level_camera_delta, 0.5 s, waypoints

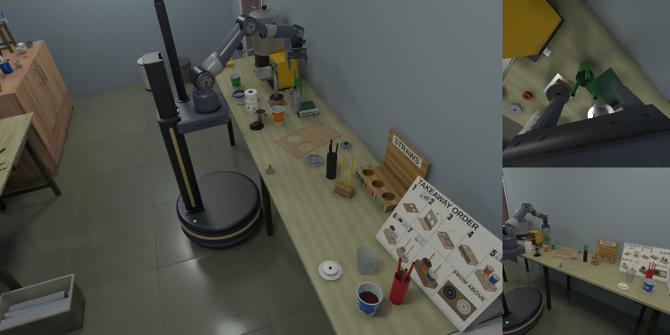R 187 948 2078, 0 100 0, 97 0 -25, 88. Base. Camera 1938, -7 63 77, 99 11 0

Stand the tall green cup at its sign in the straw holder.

R500581502500500500463 B500500500
